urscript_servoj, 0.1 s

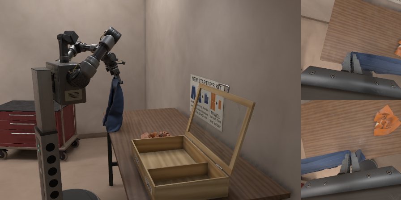R joints 137 -5 -111 108 -66 20 38, 479 -12 390, 35 -12 -93, -32 -95 0, 6. L joints 132 43 -120 110 -60 9 139, 580 281 390, 42 -15 -89, -33 -94 1, 5. Torso joints 793. Base. Camera -491 -1960 717, 53 82 -22, 84 -54 -1
servoj([2.3884, -0.0859, -1.9459, 1.8792, -1.1595, 0.3538, 0.6629]) # right
rq_move(241) # right
servoj([2.2969, 0.7505, -2.0977, 1.9221, -1.0535, 0.1488, 2.4185]) # left
rq_move(243) # left
set_torso([0.793])
set_base([0.000, 0.000, 0.0000])

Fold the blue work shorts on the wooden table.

servoj([2.3172, -0.0845, -2.0296, 1.8420, -1.1314, 0.2663, 0.6120]) # right
rq_move(245) # right
servoj([2.1963, 0.7035, -2.1031, 1.8463, -0.9906, 0.0716, 2.3855]) # left
rq_move(255) # left
set_base([0.000, 0.000, -0.0004])
